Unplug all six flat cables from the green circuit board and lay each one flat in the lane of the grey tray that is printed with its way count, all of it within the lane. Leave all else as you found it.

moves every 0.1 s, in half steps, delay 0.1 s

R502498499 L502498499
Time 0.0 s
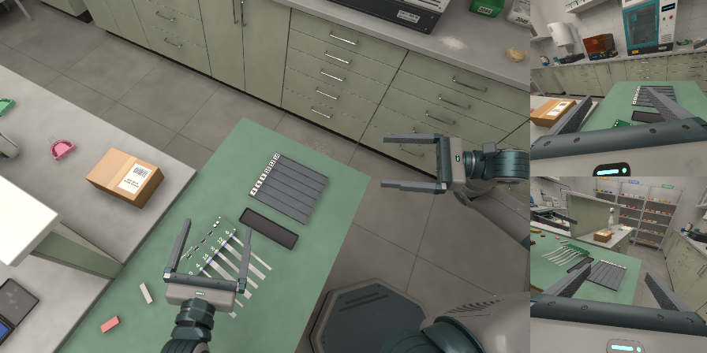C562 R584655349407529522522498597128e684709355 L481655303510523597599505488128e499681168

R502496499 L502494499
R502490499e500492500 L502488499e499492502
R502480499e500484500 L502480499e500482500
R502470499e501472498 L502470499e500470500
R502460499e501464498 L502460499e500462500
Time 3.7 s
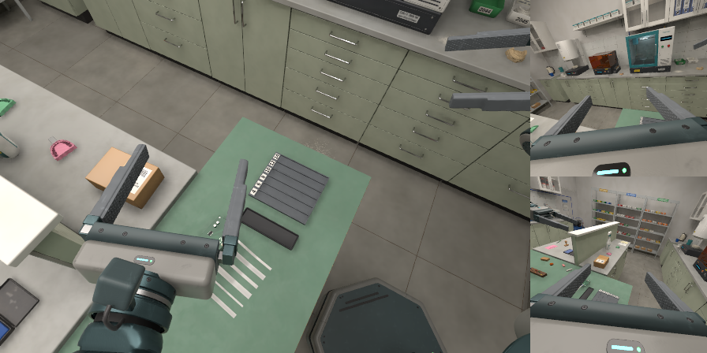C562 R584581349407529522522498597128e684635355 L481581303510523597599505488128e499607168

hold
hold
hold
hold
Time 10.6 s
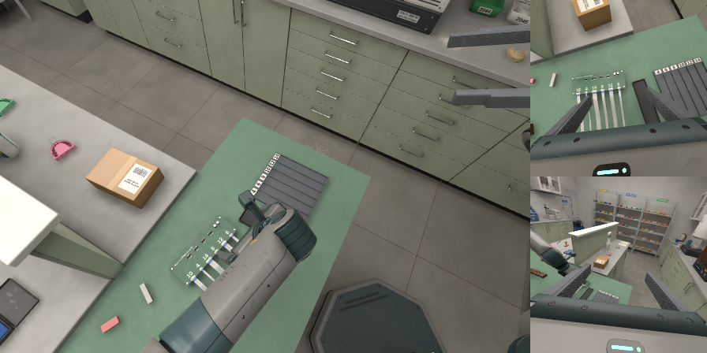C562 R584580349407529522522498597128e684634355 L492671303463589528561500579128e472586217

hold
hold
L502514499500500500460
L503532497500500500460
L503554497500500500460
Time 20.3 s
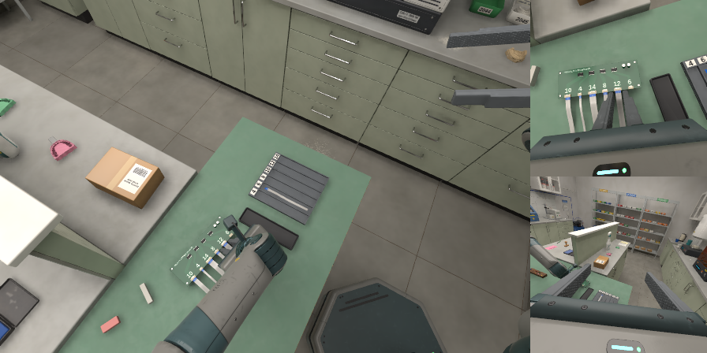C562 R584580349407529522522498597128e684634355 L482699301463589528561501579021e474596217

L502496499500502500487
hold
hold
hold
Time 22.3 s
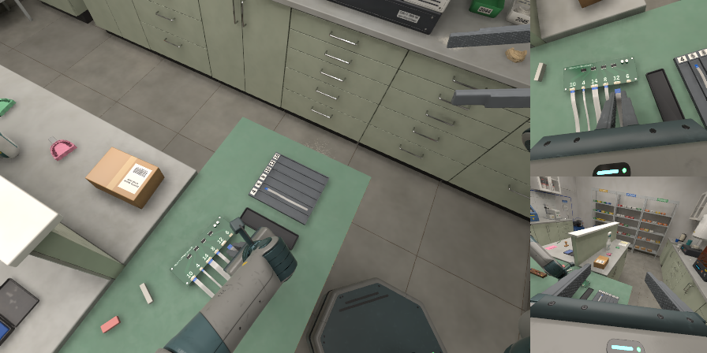C562 R584580350407529522522498597128e684634355 L486693298464589528562501579012e473592216

L507452496
L514420495
L524404502500498500500
L539414531500496500500
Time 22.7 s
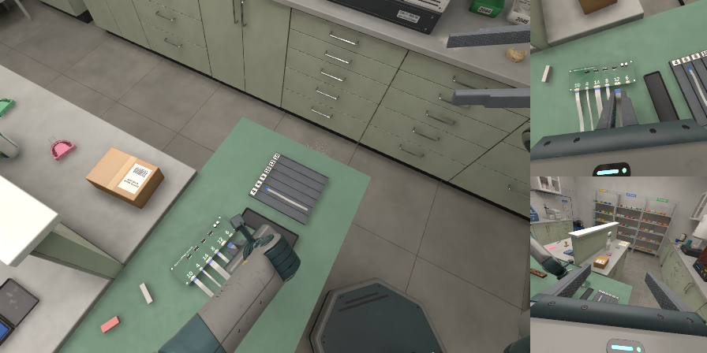C562 R584580349407529522522498597128e684634355 L487685298463589528562500579012e473588215

L555440564502494501500
L566470594501492502500
L569486607501490502500
L572494612501490504500
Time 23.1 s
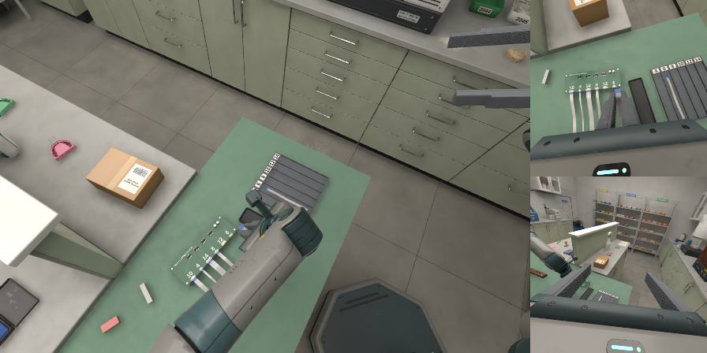C562 R584580349407529522523498597128e684634354 L496676308462589527559500581012e473594221

L572496612501490502500
L574498611501492502500
L572498610503492503500
L574498611503492503500
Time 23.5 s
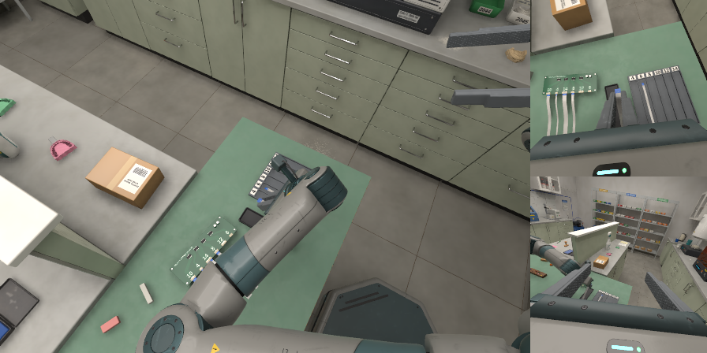C562 R584580350407529522523498597128e684634355 L508676328460588525554500584012e479615243

L572496612503490503500
L571496608501490502500
L566496602501492502500
L560498592
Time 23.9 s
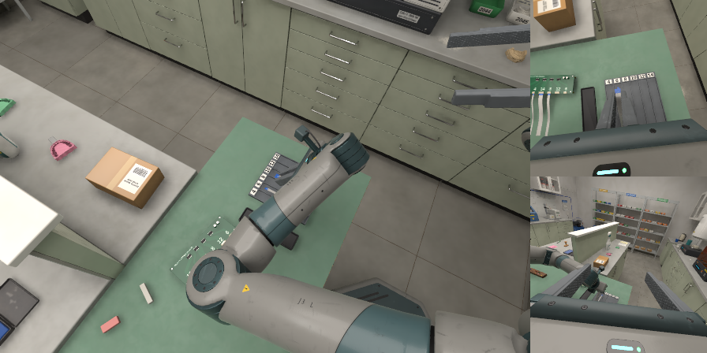C562 R584580350407529522523498597128e684634355 L520676346457587524549500587012e490627266

L555502583
L541520565
L525538548502500501500
L499558535
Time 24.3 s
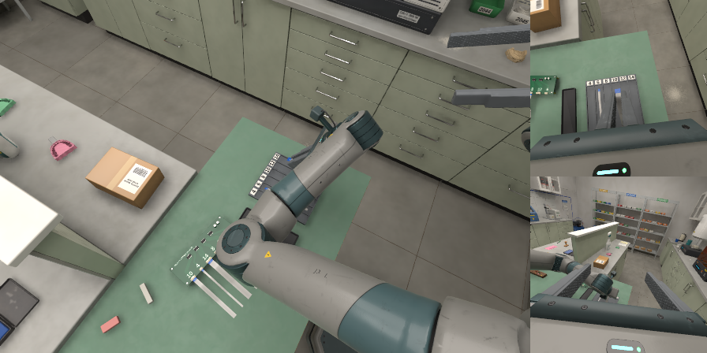C562 R584580350407529522523498597128e684634355 L528678360456587523548501588012e500630281

L483570526
L474572522
L473568516
L479558511
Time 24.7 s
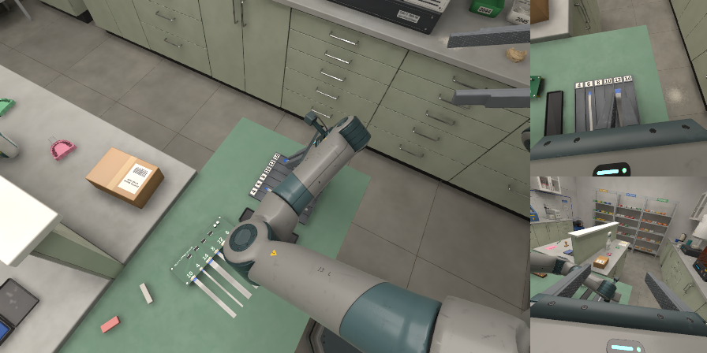C562 R584580350407529522523498597128e684634355 L525689365456587523548501588012e503633282

L485548509
L493530504
hold
hold
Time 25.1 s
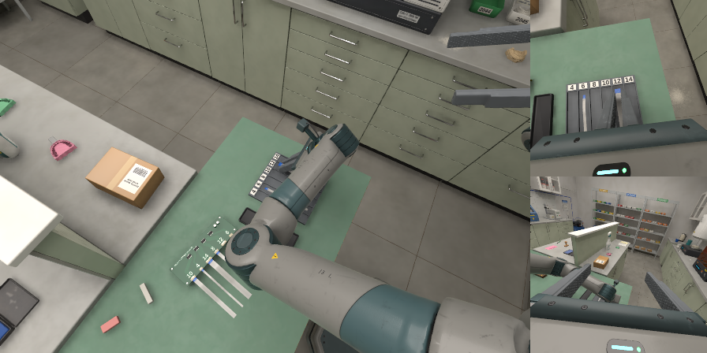C562 R584580350407529522523498597128e684634355 L522697367456587524548500588012e504636281

hold
hold
L502498499500500500510
hold
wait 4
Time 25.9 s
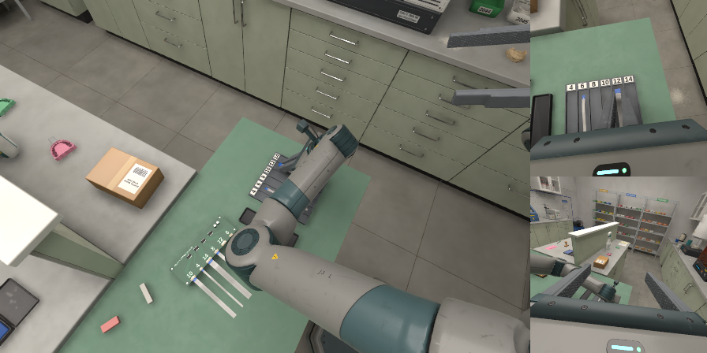C562 R584580350407529522522498597128e684634355 L522698367457587524548500588015e504636280

hold
hold
hold
hold
L507478496500500500493
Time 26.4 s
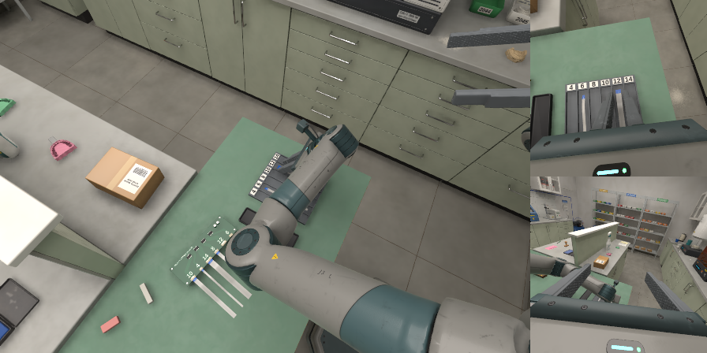C562 R584580350407529522522498597128e684634355 L523698367457587524548500588022e504636280

L509456488
L505438466
L493436442500502500500
L472452416500504500500
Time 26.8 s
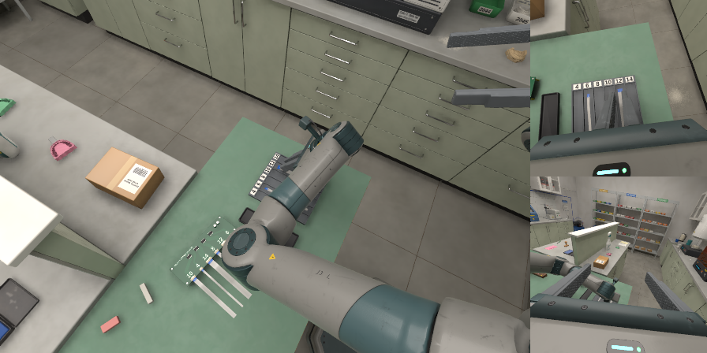C562 R584580350407529522522498597128e684634355 L523691364457587524548500588015e503634280

L454474399498506499500
L440490389498508499500
L435496386498508499500
L435498386498508499500
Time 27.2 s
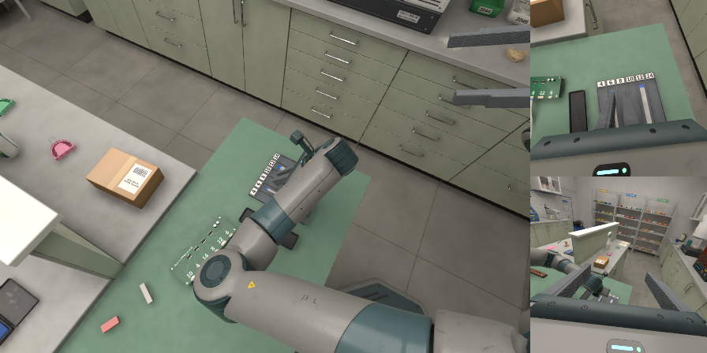C562 R584580349407529522522498597128e684634355 L515686347458587525552500586015e492629267

L437498386498506499500
L437498386499506498500
L437498386499506498500
L437498386499506498500
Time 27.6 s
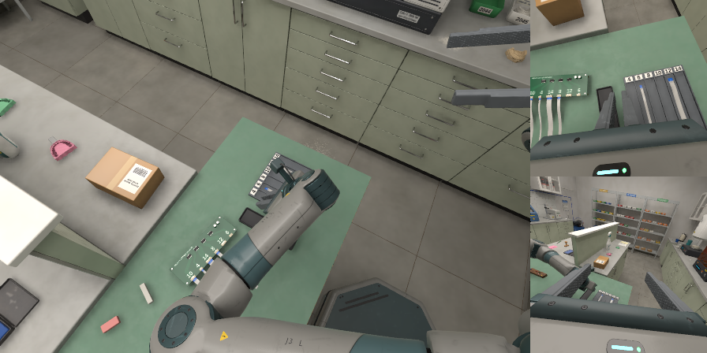C562 R584580349407529522522498597128e684634355 L504686328460587527555500584015e482620246

L437496386498506499500
L437496386498508499500
L439498387498508499500
L440500391499508498500
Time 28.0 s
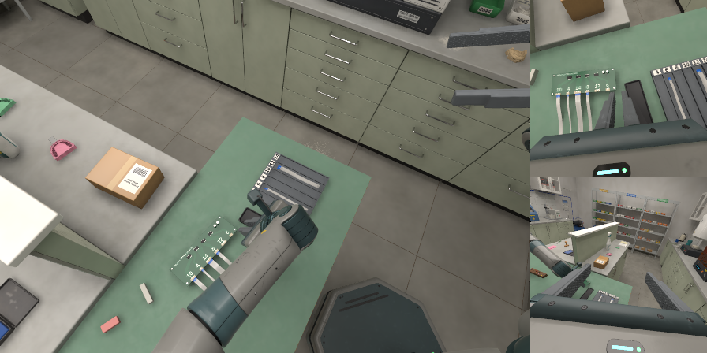C562 R584580349407529522522498597128e684634355 L493686309461588528558500581015e475603226

L443504402499506498500
L448522430
L456542462498502499500
L465554491
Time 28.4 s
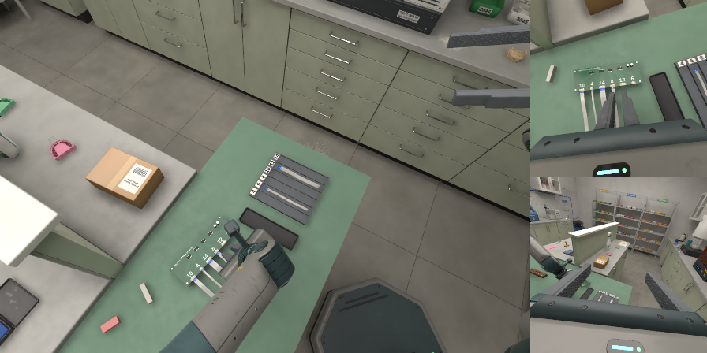C562 R584580349407529522522498597128e684634354 L483689294463588529561500579015e473585213

L474552505
L483540510
L488528507
L497516503
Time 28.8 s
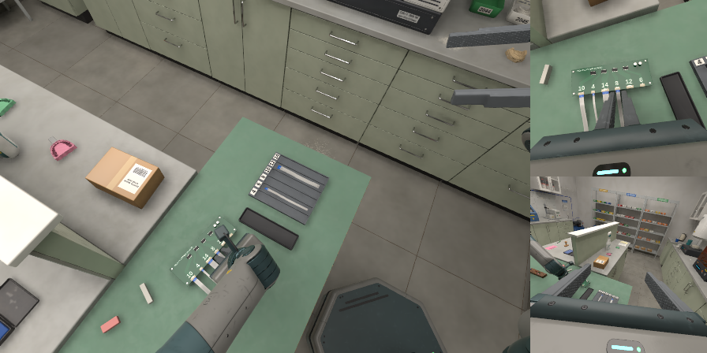C562 R584580350407529522522498597128e684634355 L478697295463589528561500579015e473588213

hold
hold
hold
L502498499500500500491
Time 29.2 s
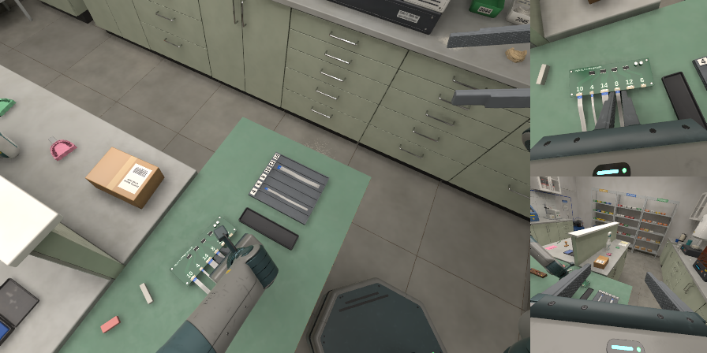C562 R584580349407529522522498597128e684634355 L478699295463589528561501579015e473590214

hold
L502498501
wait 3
L505498497
L510498494
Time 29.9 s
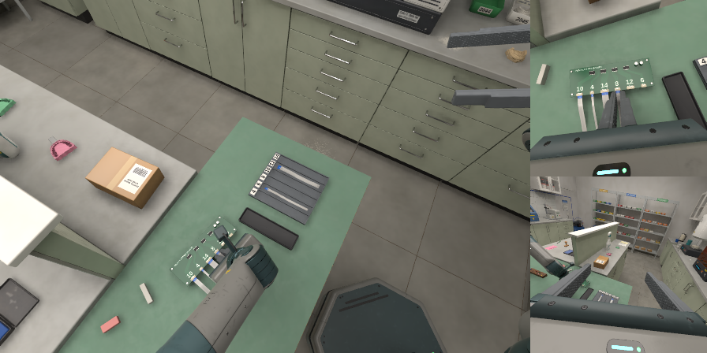C562 R584580349407529522522498597128e684634355 L478699295463589528561501579008e473590214

L515498490
L520496487
L523492483
L518486486
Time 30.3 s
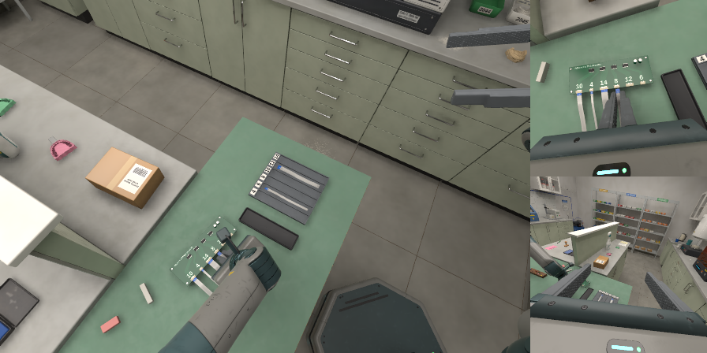C562 R584580350407529522522498597128e684634355 L480699294463589528561500579008e473590214

L513474489
L510464492
L505468495
hold
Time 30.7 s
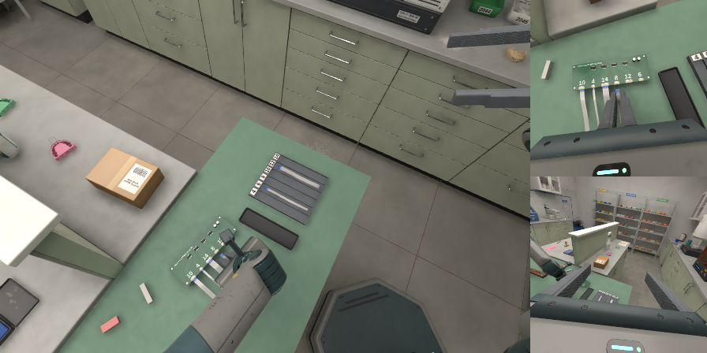C562 R584580350407529522522498597128e684634355 L482695293463589528561501579008e473587213

hold
L502496499
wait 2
L505476495
L510450494
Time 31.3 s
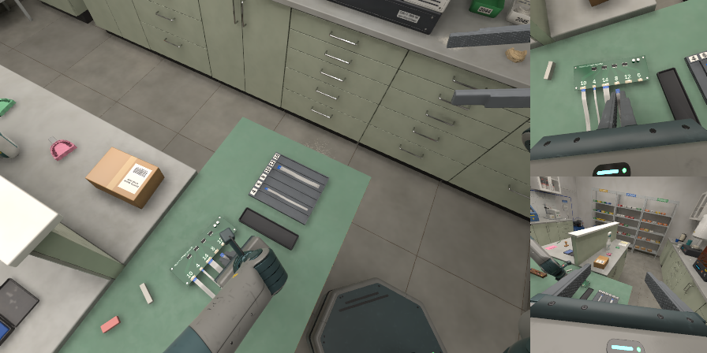C562 R584580350407529522522498597128e684634355 L482694292463589528561500579008e473585212

L516418496
L526402505
L542414536500496500500
L558442569501494502500
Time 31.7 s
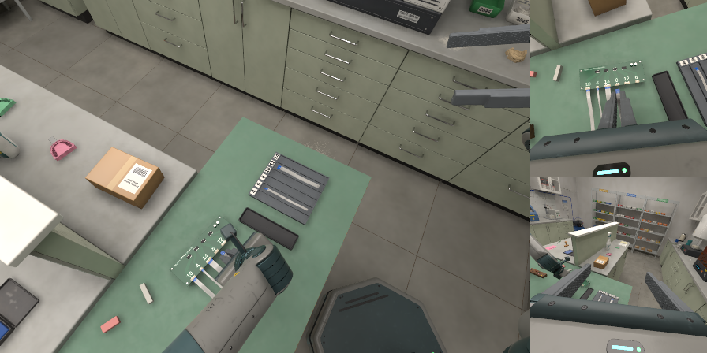C562 R584580349407529522522498597128e684634355 L484683292463589528561500579008e473578210

L572472596502490501500
L575490609501490502500
L578496614499490502500
L578498614501490502500e534636637
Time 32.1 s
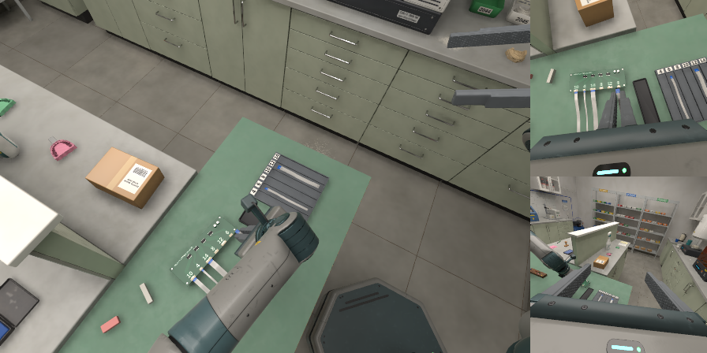C562 R584580350407529522523498597128e684634355 L494676306462588527558500582008e473594220

L580496612501490502500
L578496612501490502500
L577496609501490502500
L573496606501490502500
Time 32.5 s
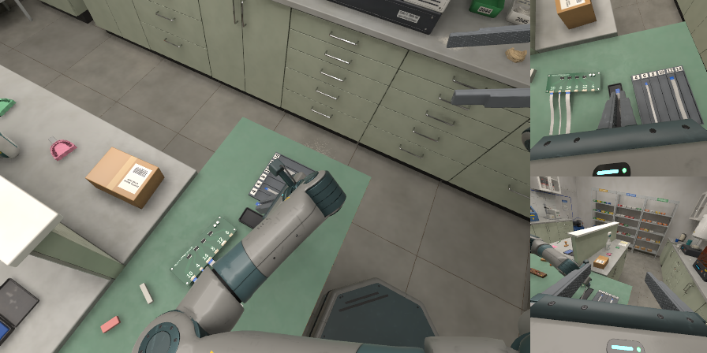C562 R584580350407529522523498597128e684634355 L507676325459588525553500585008e479616244

L568498596
L561502584
L546516568
L529536553
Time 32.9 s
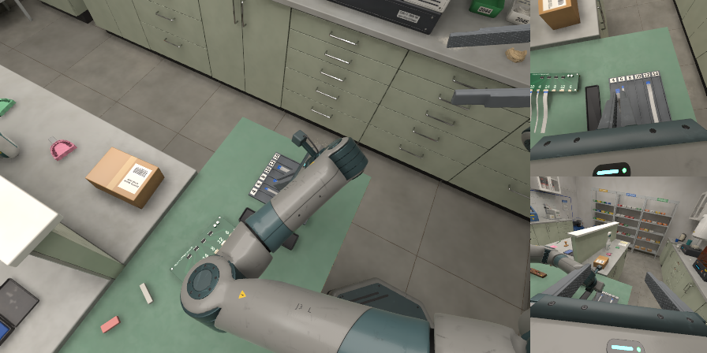C562 R584580350407529522523498597128e684634355 L518676342458588523549501587008e490626265

L506556539502500501500
L487570527
L475572522
L473570518
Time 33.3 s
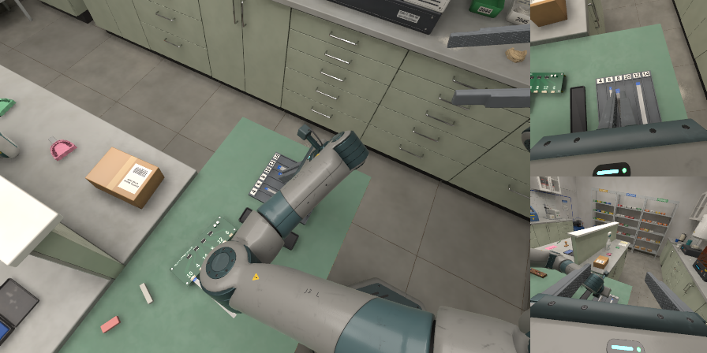C562 R584580350407529522523498597128e684634355 L520684350457587523548501588008e495631270

L478560513
L485550509
L493532504
hold
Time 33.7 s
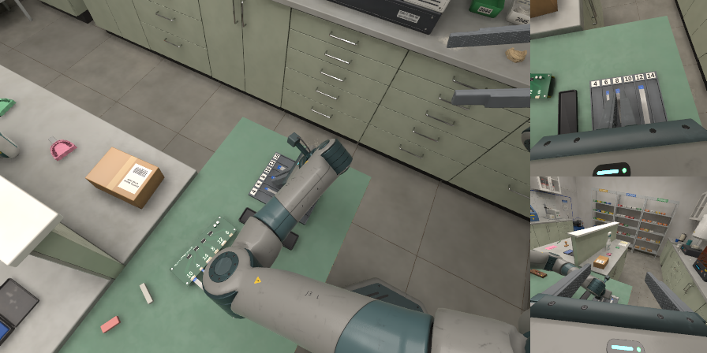C562 R584580350407529522523498597128e684634355 L516695353457587523548501588008e496633269

hold
hold
hold
L502496499500500500510
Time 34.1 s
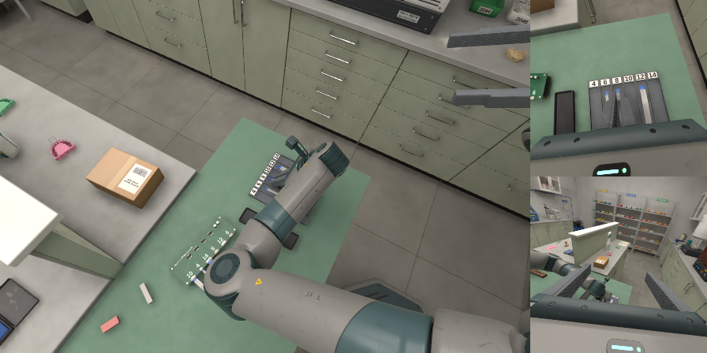C562 R584580349407529522522498597128e684634355 L515698353457587523549500587008e496634268

hold
hold
hold
hold
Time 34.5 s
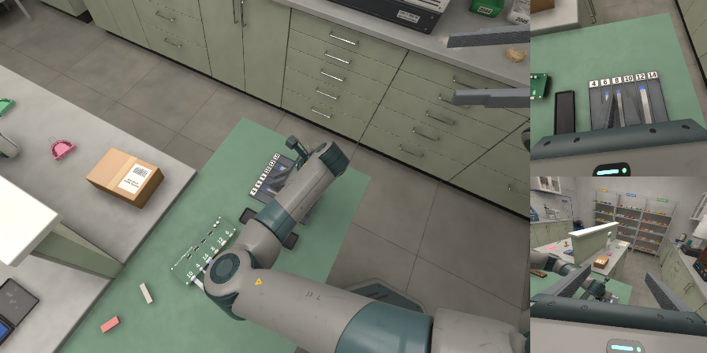C562 R584580350407529522522498597128e684634355 L516697353457587523549500587018e496634268

hold
L507478496500500500505
L511456489
L505438466
L489436439500502500500
